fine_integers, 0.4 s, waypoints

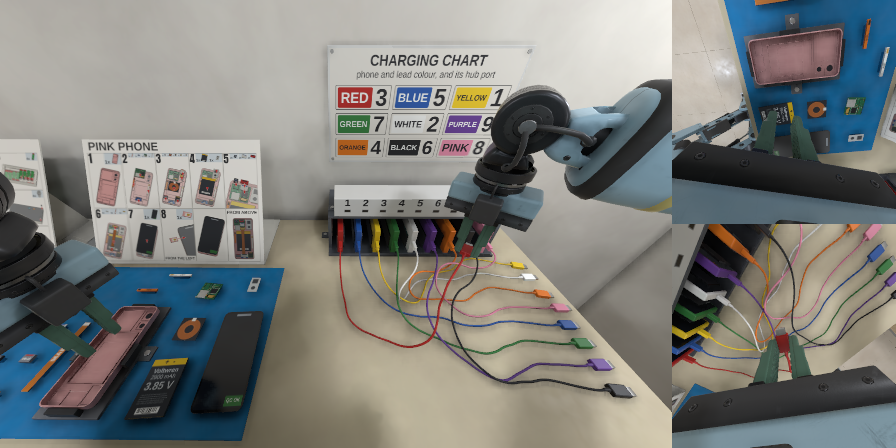R 509 -235 154, -1 -1 -100, -61 -79 1, 16. L 364 320 127, 0 0 -100, 94 -34 0, 21. Base. Head 0 37. Camera 217 0 426, 80 0 -61, 0 -100 0
50896,-23482,15391,29621,-10134,-140,1572,36399,31983,12668,-25698,-18000,45,2074,0,0,0,0,6505

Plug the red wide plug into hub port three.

57628,-18026,15809,31156,-3403,-160,0,36377,31988,12647,-25704,-18003,52,2074,-4,-13,0,0,6500
